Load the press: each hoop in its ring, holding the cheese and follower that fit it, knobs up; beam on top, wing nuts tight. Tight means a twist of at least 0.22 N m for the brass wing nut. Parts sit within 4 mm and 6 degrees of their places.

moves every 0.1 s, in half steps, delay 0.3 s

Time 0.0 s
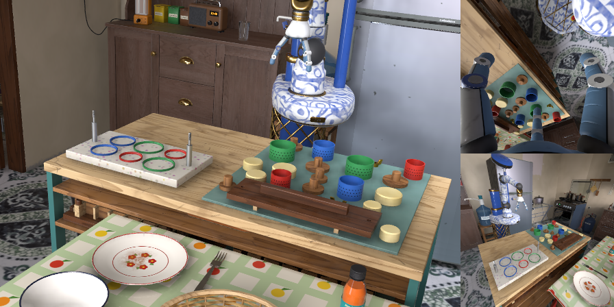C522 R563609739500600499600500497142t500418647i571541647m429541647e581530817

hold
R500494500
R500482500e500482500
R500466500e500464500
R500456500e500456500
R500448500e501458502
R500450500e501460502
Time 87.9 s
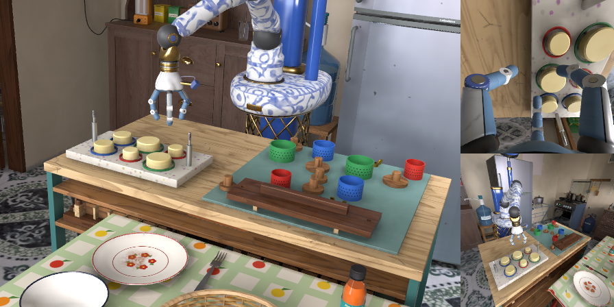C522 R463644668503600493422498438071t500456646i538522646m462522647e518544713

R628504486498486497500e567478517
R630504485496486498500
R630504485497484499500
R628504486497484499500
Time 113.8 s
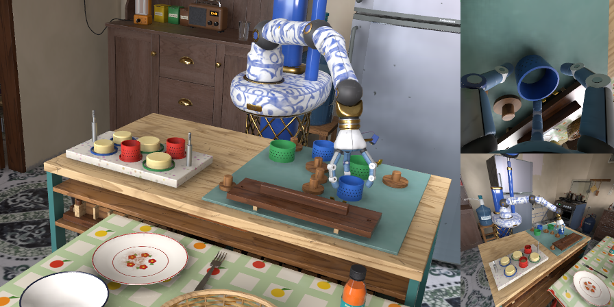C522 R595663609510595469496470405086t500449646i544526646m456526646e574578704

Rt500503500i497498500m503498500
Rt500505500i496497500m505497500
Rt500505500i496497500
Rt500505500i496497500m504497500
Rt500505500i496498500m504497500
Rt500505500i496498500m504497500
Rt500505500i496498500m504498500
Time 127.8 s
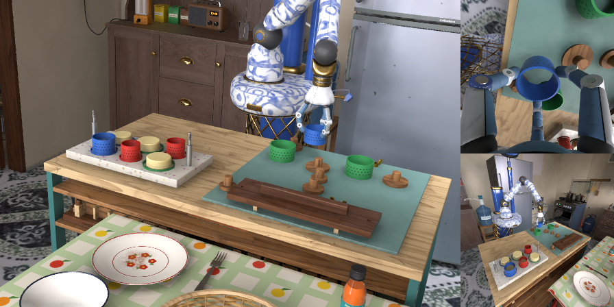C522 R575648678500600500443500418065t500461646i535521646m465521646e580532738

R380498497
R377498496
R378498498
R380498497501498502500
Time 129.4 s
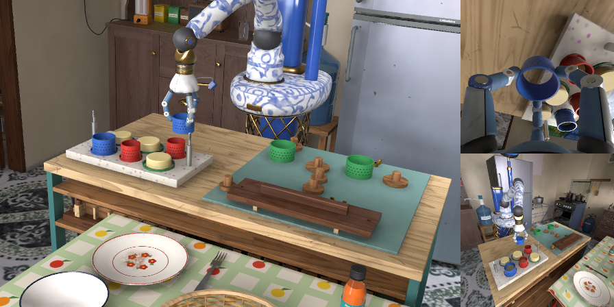C522 R467645675501600500445501417065t500461646i535521646m465521646e525539715

R390500497
R401502497
R417506498
R436510498
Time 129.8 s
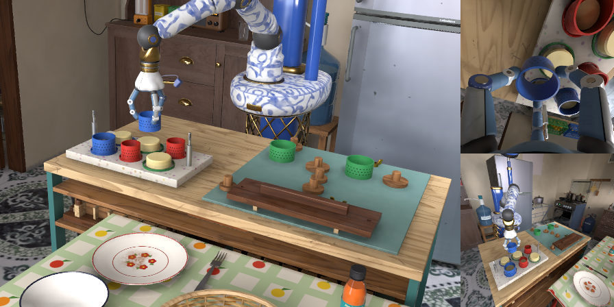C522 R440645674501600500445501416065t500461646i535521646m465521646e507551713

R457514497
R477512498
R492506498
R497502499
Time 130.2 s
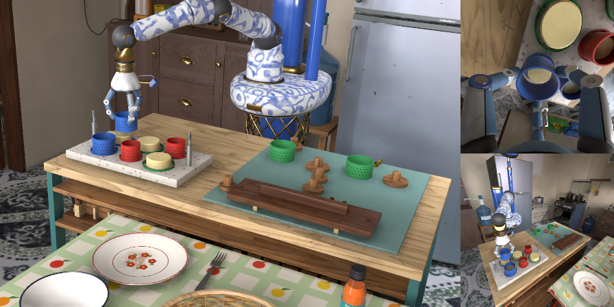C522 R423647674501600500445501416065t500461646i535521646m465521646e491564715

hold
hold
hold
hold
hold
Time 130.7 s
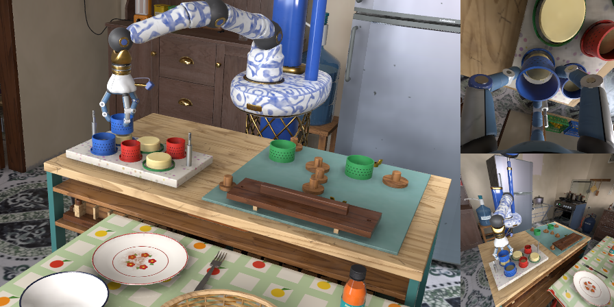C522 R421648673500600500445500416065t500461646i535521646m465521646e488567715

R499514498
R501530497502500499500
R499538498
R500536500
R501532502
R500526500502498499500
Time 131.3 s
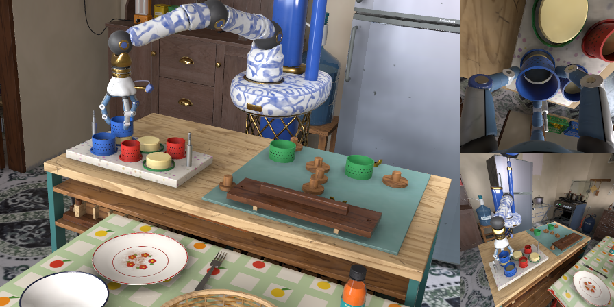C522 R421652673500600500445500416065t500461646i535521646m465521646e488569715

R500518500
R500516500
hold
hold
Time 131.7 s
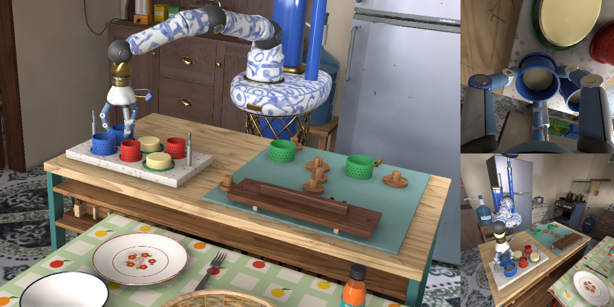C522 R421658673501600501446501416064t500460646i536520646m465520646e486573714

hold
R500508500t500509498i488494497m511493497
R500500500t500499500i499500500m501500500
Ri501500500m499500500
Rt500499500i501501500m499501500
Rt500499500i501501500m499501500
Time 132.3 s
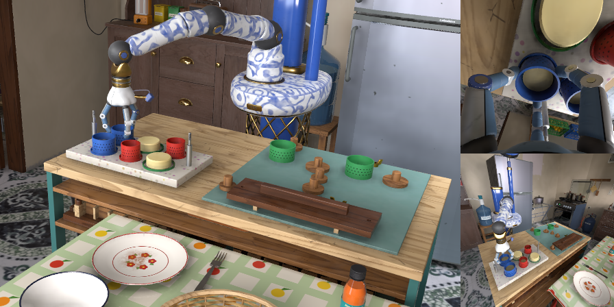C522 R421658673501600501446501416065t500460646i536520646m465520646e486573714

R500496500t500498500i502501500m498501500
R500478500t500491500i508505500m492504500
R503456501t500486500i512507500m488507501
R512432499500498500500i510506500e523462499
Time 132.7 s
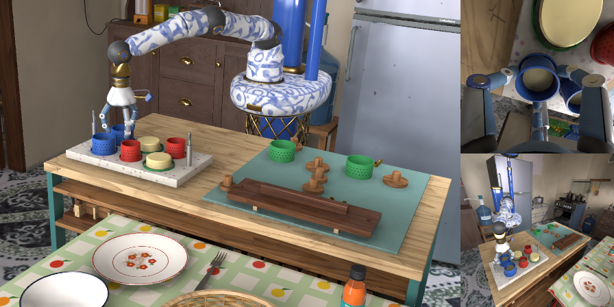C522 R421658673501600501446502416070t500458646i538521646m463521646e486573715

R528422495t500493500
R565434490501498502500
R599458486500498500500
R617482484500498500500
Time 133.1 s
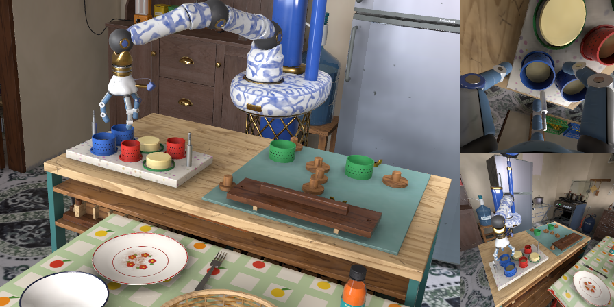C522 R423647673501600501447501415094t500445646i548527646m452527647e489568715

R621500483502498499500
R623508482502496499500
R623510482e585462498
R624508484502498499500e582470500
